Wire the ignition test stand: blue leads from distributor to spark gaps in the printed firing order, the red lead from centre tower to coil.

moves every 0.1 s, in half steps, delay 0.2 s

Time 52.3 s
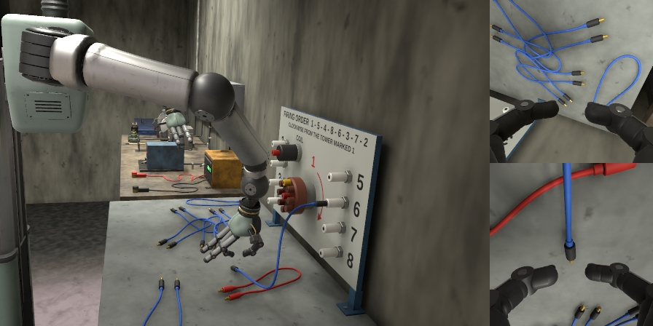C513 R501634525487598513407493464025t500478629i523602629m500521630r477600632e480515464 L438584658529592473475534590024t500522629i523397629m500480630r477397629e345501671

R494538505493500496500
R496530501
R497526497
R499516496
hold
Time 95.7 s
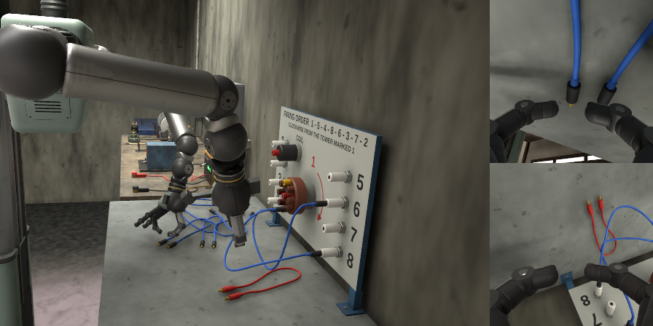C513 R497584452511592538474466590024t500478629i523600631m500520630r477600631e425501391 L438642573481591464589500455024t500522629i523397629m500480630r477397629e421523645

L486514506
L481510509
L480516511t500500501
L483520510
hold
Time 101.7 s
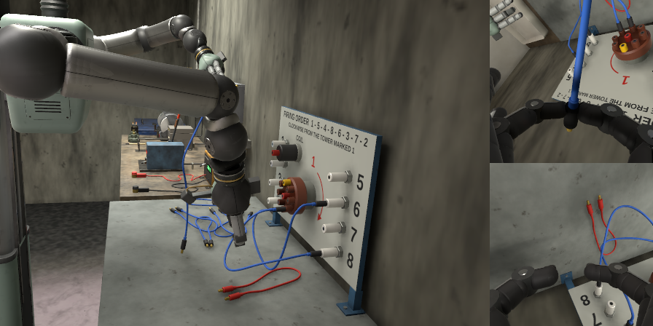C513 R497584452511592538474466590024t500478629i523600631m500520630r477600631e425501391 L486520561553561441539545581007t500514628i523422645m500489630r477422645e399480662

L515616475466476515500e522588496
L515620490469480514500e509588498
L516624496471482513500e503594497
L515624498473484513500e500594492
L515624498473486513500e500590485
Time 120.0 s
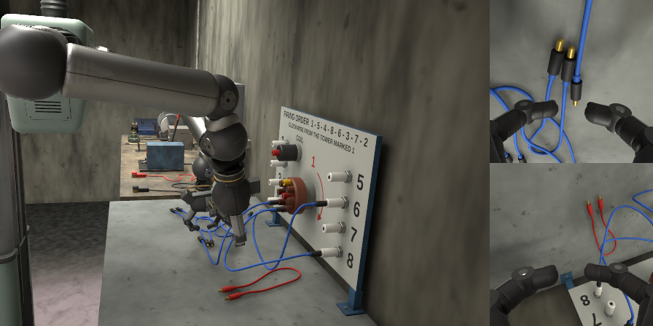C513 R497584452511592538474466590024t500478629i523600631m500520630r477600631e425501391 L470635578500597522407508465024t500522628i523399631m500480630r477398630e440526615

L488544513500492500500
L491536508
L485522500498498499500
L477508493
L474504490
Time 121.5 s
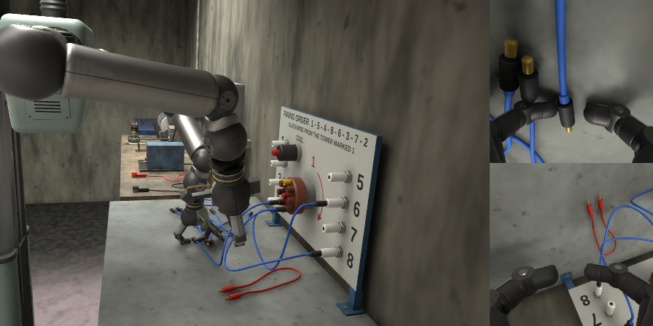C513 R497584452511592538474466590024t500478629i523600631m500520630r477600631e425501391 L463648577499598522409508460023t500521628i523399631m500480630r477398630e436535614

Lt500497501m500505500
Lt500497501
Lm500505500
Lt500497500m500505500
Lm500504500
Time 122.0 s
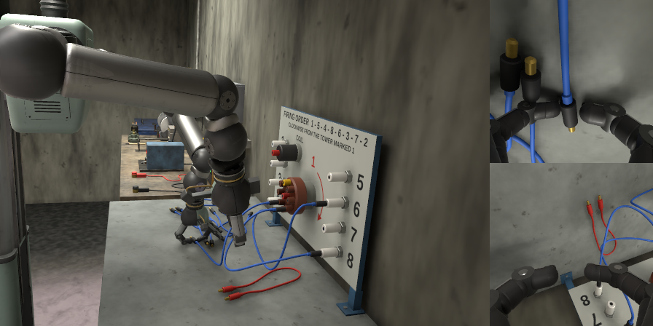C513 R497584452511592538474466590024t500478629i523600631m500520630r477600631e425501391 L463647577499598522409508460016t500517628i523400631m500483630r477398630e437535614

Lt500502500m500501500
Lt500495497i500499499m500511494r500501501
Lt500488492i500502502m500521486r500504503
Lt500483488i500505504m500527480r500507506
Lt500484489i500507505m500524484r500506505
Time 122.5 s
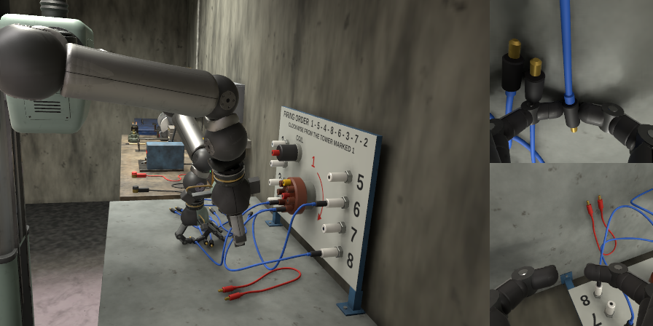C513 R497584452511592538474466590024t500478629i523600631m500520630r477600631e425501391 L463647577499598522409508460011t500515628i523400632m500486629r477398630e437535614

Lt500483490i500507505m500525484r500506505
Li500507505r500506505
Lt500484489i500507504r500505504
Li500507504m500526483
hold
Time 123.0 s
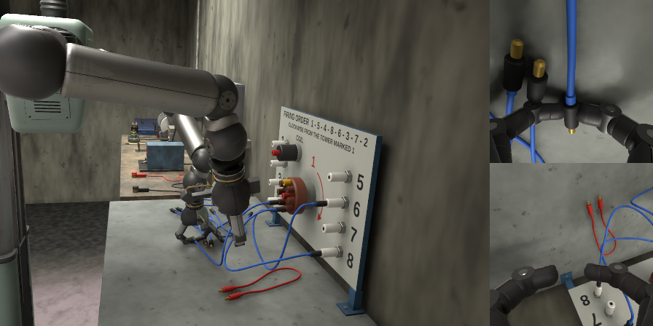C513 R497584452511592538474466590024t500478629i523600631m500520630r477600631e425501391 L463647578500598522409509459007t500513628i523406637m500488628r477407637e436535615

L496484501i500507504r500501500
L499454502e496498515
L527444520495516503500t500486490i500507504m500523485r500503502e490490535
L558456546489538501500t500489493i500507504m500518489r500507504
L573462556485554500500i500507504m500518490r500506503
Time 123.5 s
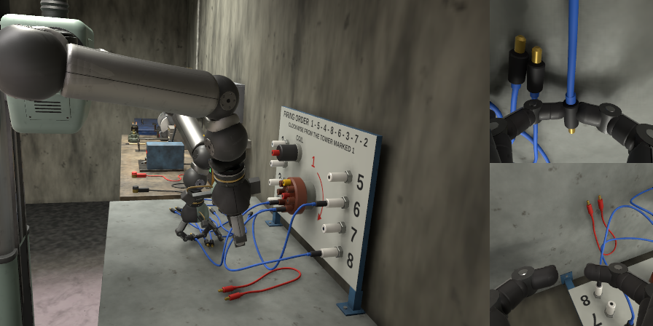C513 R498584452511592538474466590024t500478629i523600631m500520630r477600631e425501391 L463643577499598522409508460007t500513628i523414641m500488629r477412640e436534617

L573466556484562498500t500488491i500506503m500520487r500502501
L563466547485566494500t500486490m500523485r500502501
L552466542486566492500t500484488m500525482r500502501e488458542
L542462535486566490500m500526482r500502501e483456543
L533454530489566487500e479458544
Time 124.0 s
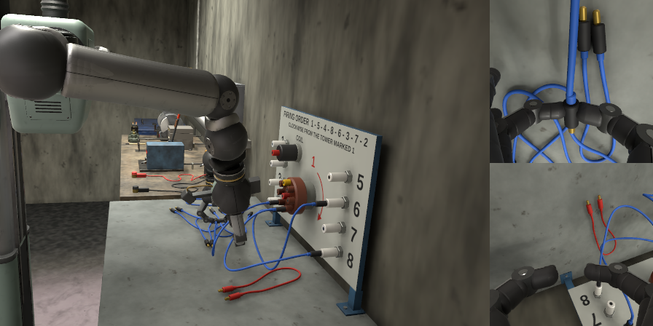C513 R498584452511592538474466590024t500478629i523600631m500520630r477600631e425501391 L481633590508599508400507507007t500513628i523422645m500488629r477417643e433524631

L523444528490566485500r500501500e474456547
L519436526490566483500e470452547
L516420525493566479500e463446550
L512406524496564478500r500502501e460440547
L510402522496562476500
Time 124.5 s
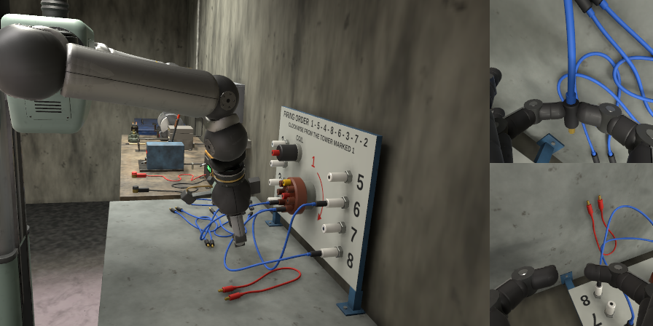C513 R497584452511592538474466590024t500478629i523600631m500520630r477600631e425501391 L491619598519598489425522562007t500513628i523423645m500488629r477420644e426511644

L515408519497560474500
L540442514499542483500
L573486508500516494500
L580518502t500486490m500523485r500501500
L561534499t500489492i500503501m500518489r500503501
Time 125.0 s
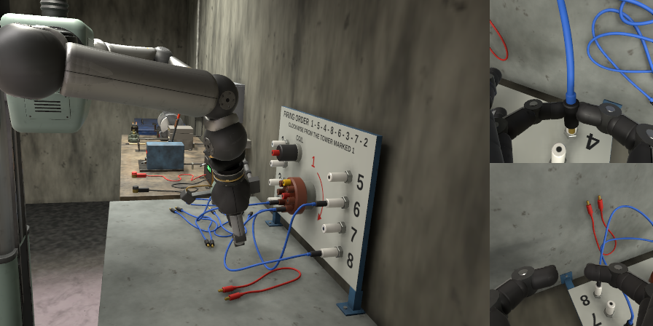C513 R497584452511592538474466590024t500478629i523600631m500520630r477600631e425501391 L498596603529592474473534590007t500513628i523423645m500488629r477422645e417498653

L532526499t500491495m500514493r500504501
L504508501t500491494m500515492r500502501
Lt500493495i500500499m500511494
L493498502i500499499r500499500
Li500498499r500498499e509494492
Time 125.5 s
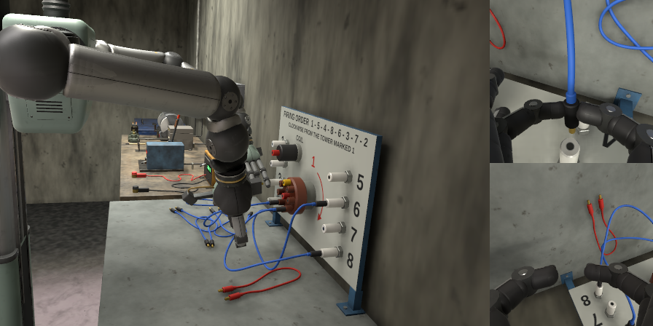C513 R498584452510592538474466590024t500478629i523600631m500520630r477600631e425501391 L512602603529592473474534590008t500514628i523425646m500488630r477425646e426502645

Li500498500
hold
L499498502500502500500
L504494507499508502500
L512494510499514504500
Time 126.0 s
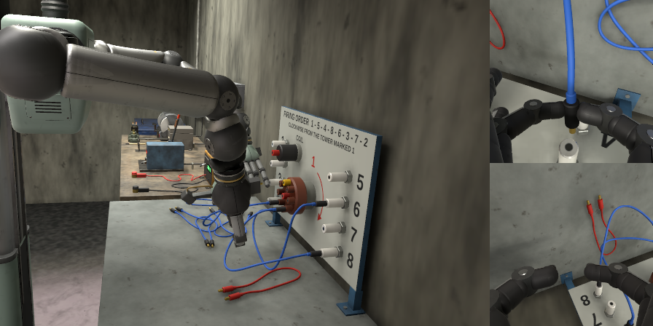C513 R498584452511592538474466590024t500478629i523600631m500520630r477600631e425501391 L512602603529592474474534590008t500514628i523423645m500488630r477423646e426501644

L518494509499514504500
L518496509499512504500
L519496507
L517496507500502500500
L514498508
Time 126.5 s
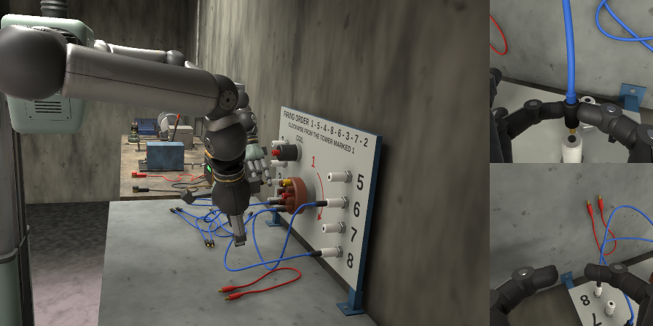C513 R497584452511592538474466590024t500478629i523600631m500520630r477600631e425501391 L515601604523593470483534592008t500514628i523423646m500488630r477423645e431501639

L513498506
Li500499499m500512493r500499500
Lt500490494m500515491
L501498502t500488493m500518489
Lt500487492m500521487
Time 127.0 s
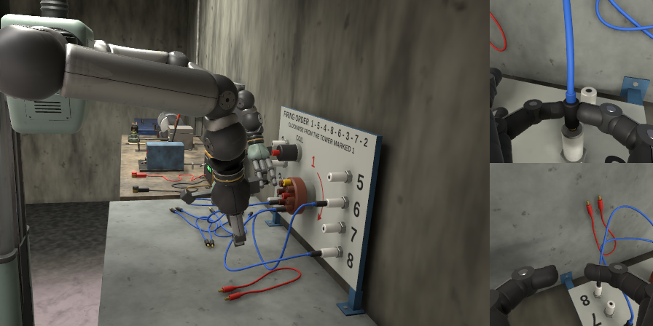C513 R497584452511592538474466590024t500478629i523600631m500520630r477600631e424501391 L519601605523593470483534593008t500514628i523423646m500488630r477423645e433502636

Lt500485490m500523484
L503496503t500483488m500525481
L509496507m500525482
L512496508t500482487m500527481
L517496507t500482488
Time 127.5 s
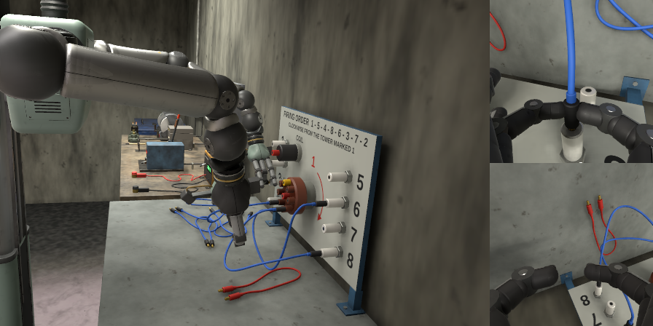C513 R497584452511592538474466590024t500478629i523600631m500520630r477600631e425501391 L520601606523593470483534593007t500513628i523422645m500488629r477422645e434502635

L517496507
L517496507
L516496509
hold
hold
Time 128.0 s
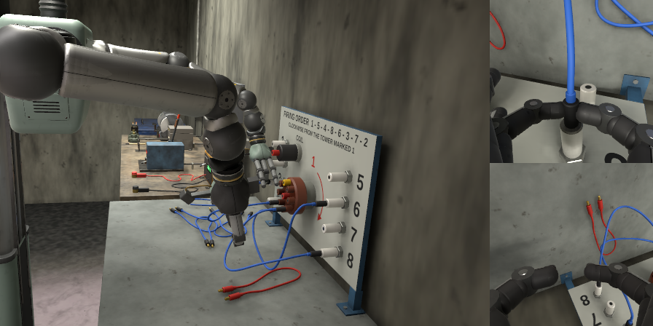C513 R497584452511592538474466590024t500478629i523600631m500520630r477600631e425501391 L521600606522593470483534592007t500513628i523422645m500488629r477422645e435503633

L507498504t500489493m500518489
L498498501500500500500t500498499m500504499
L496498501t500501500m500501500
Lm500501500
Lt500501500m500500499
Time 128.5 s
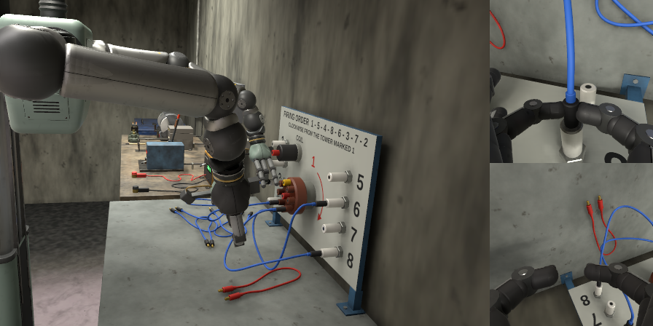C513 R497584452511592538474466590024t500478629i523600631m500520630r477600631e425501391 L521600606523593470483534593007t500513628i523422645m500488629r477422645e435503634

Lt500501500
Lt500504500i500498499m500497500r500498499
Lt500508501i500489494m500493501r500488493
Lt500508501i500483491m500493501r500483490
Lt500504500i500485491m500496500r500484490
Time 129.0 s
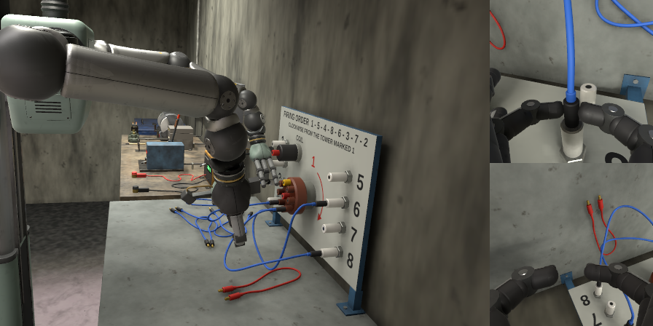C513 R497584452511592538474466590024t500478629i523600631m500520630r477600631e425501391 L521600606522593470483534593013t500516628i523422645m500485630r477422645e435502634

Lt500501500i500488492m500499500r500488491
Li500491493r500491493
hold
Li500496497
L491488504t500496500m500503500r500499499
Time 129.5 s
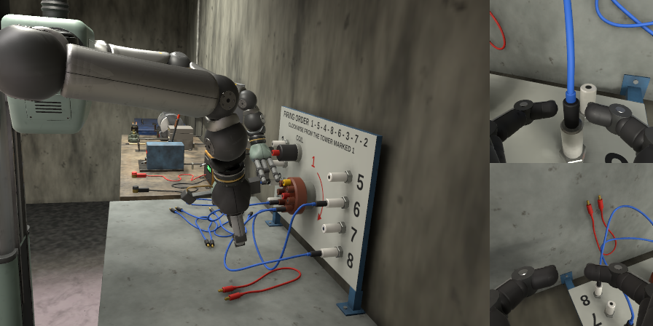C513 R497584452511592538474466590024t500478629i523600631m500520630r477600631e424501391 L521600606522593470483534593025t500522628i523403634m500479630r477403633e435502634

L477468508t500498500m500503499
L452456507502506499500t500492497i500502502m500513494r500503503
L424460497505520497500t500499500i500499499m500502500r500499499
L404478485510536495500t500496498i500499499m500506498r500501501e458460546
L395500476514550494500t500491496i500502502m500512494r500503503
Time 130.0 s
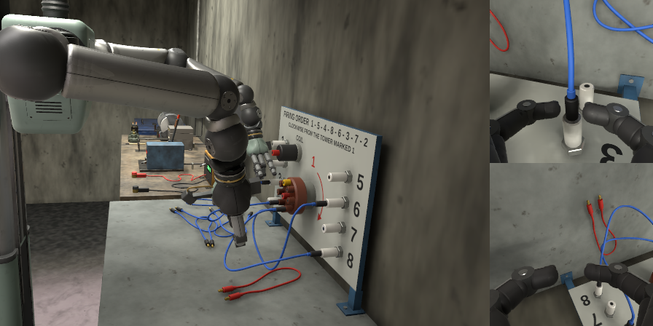C513 R498584452511592538474466590024t500478629i523600631m500520630r477600631e424501391 L516595607522593470485533593017t500519628i523399631m500484629r477398630e430498640

L396516470516556494500t500501501i500497498m500497502r500499499
L397526468516558496500m500493504
L408530473514558496500t500505503i500497497r500497497
L419534479511560497500
L433540481511560497500r500496497e507512496
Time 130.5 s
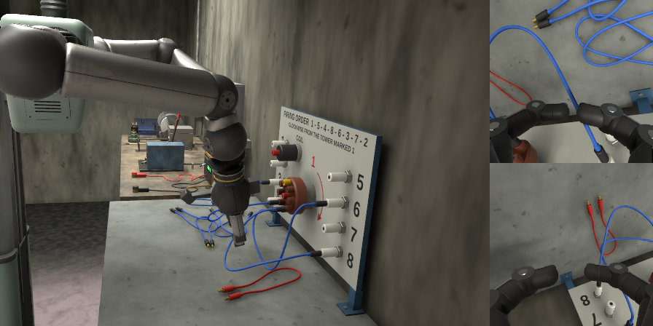C513 R497584452511592538474466590024t500478629i523600631m500520630r477600631e425501391 L489596600514596474530520593009t500515627i523399630m500488629r477400632e420490650

L442550483511560497500
L454566485509560498500r500498498e524536482
L464580488506560500500e528554477
Re504500501 L474592490506556500500e526568474
L483600495504548499500e528574467
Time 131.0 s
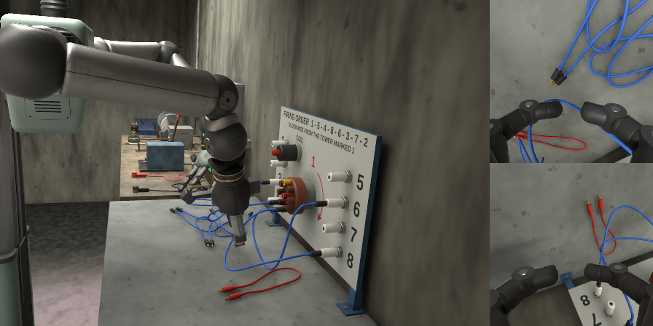C513 R497584452511592538474466590024t500478629i523600631m500520630r477600631e425501391 L471609595504598480577510563016t500518629i523398629m500484630r477397629e422494648

L492590500502536499500e521562469
L496570501501520498500e513550477
L496542499501508498500e503536488
L498516501
hold
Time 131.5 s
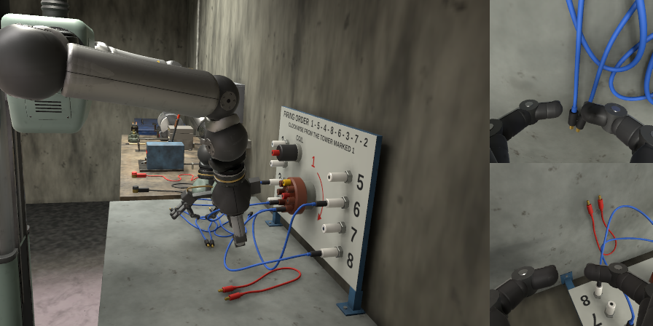C513 R498584452511592538474466590024t500478629i523600631m500520630r477600631e425501391 L468634593496599484595508529016t500518629i523398629m500484630r477397629e428511641

L498498501
hold
hold
L501518496500492500500
L505538491502486501500
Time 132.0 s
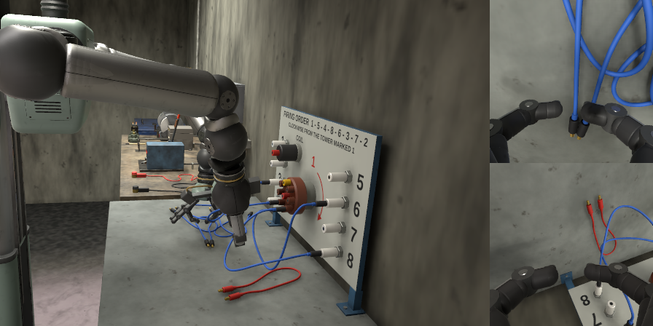C513 R497584452511592538474466590024t500478629i523600631m500520630r477600631e425501391 L467636593497599484596508528016t500518629i523398629m500484630r477397629e428514641

L505542491502486501500
L504536495500490500500
L499532498
L498526499
L498516501
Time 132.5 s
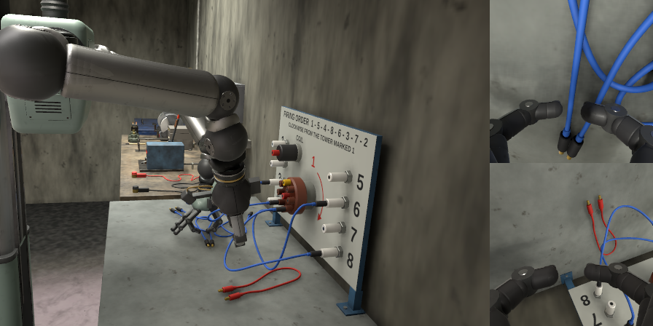C513 R497584452511592538474466590024t500478629i523600631m500520630r477600631e425501391 L469645591497599485593508537016t500518629i523398629m500484630r477397629e430521637

hold
Lt500502503
Lt500503504
Lt500502504m500501500
Lt500498503m500504500
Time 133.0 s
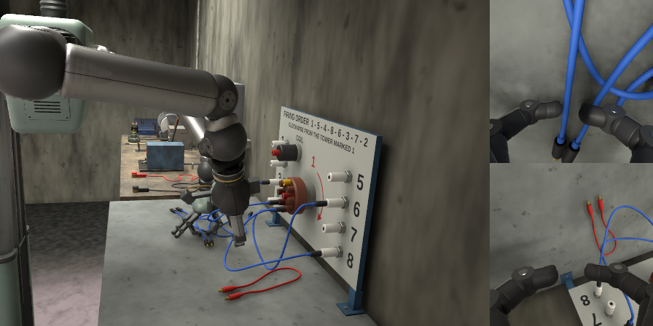C513 R497584452511592538474466590024t500478629i523600631m500520630r477600631e425501391 L470647592499599485593507537014t500516626i523398629m500484630r477397629e430523636

Lm500505500
Lt500498502m500505500
Lt500503502m500505500
Lm500505500
Lm500505500
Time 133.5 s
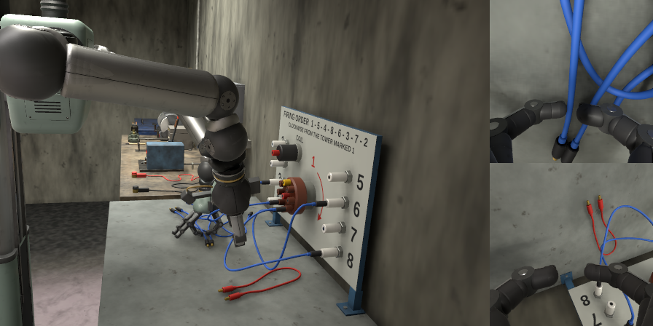C513 R497584452511592538474466590024t500478629i523600631m500520630r477600631e425501391 L470647592499599485593507537007t500514627i523398629m500489630r477397629e430523636

L490508499m500505500
Lm500505500
Lm500505500
Lt500500502m500502498
Lt500492498i500504503m500513490r500504503
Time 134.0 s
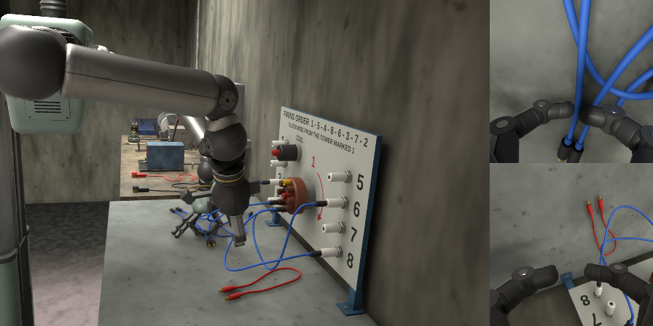C513 R497584452511592538474466590024t500478629i523600631m500520630r477600631e425501391 L470647592499599485593507537002t500516626i523398629m500496631r477397629e430523636

Lt500485494i500506505m500522481r500506505
Lt500482491i500506505m500527475r500506505
Li500506505r500506505
Li500506505r500506505
Lt500483491i500507505m500528475r500507505
